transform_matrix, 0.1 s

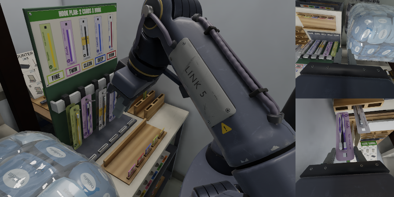R 762 -456 302, 64 -1 -77, -1 100 -1, 57. L 327 249 476, 40 0 -92, 0 100 0, 17. Base. Camera 124 518 721, 39 -75 -54, -86 -50 8
right matrix: -0.766 -0.005 0.643 0.762 -0.012 1.000 -0.006 -0.456 -0.643 -0.013 -0.766 0.302; gripper: 0.057
left matrix: -0.915 0.001 0.403 0.327 0.001 1.000 0.000 0.249 -0.403 0.000 -0.915 0.476; gripper: 0.017
base: 0.000 0.000 0.000

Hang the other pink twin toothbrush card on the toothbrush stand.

right matrix: -0.769 -0.007 0.639 0.763 -0.013 1.000 -0.004 -0.457 -0.639 -0.011 -0.769 0.312; gripper: 0.050
left matrix: -0.915 0.001 0.403 0.328 0.001 1.000 0.001 0.249 -0.403 0.001 -0.915 0.485
